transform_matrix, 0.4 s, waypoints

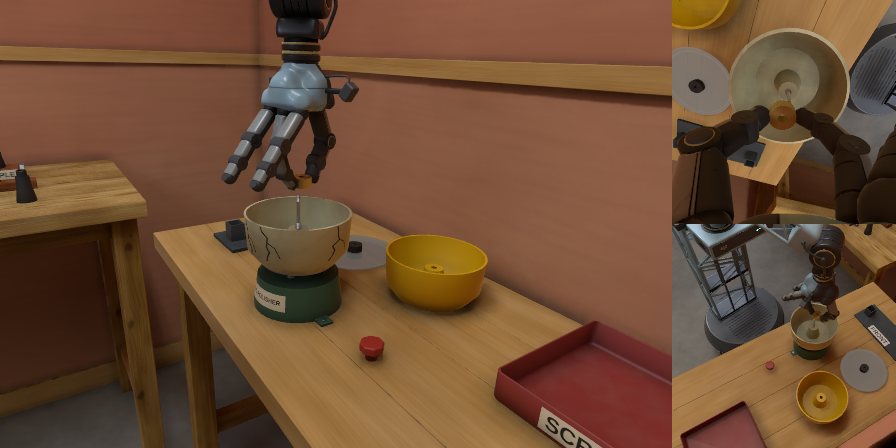R 707 2 235, 0 -1 -100, -99 -15 0, 26, tips 0 -28 174, 30 126 156, 0 22 179, -30 126 156. Camera 225 -577 420, 66 67 -34, 72 -69 3
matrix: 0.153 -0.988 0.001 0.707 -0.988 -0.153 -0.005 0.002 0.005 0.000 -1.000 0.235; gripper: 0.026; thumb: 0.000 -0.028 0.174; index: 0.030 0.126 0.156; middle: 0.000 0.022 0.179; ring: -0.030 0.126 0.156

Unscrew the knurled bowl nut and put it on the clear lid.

matrix: -0.044 -0.999 -0.003 0.788 -0.999 0.044 -0.002 0.030 0.002 0.002 -1.000 0.246; gripper: 0.010; thumb: 0.000 -0.015 0.172; middle: 0.000 0.003 0.172
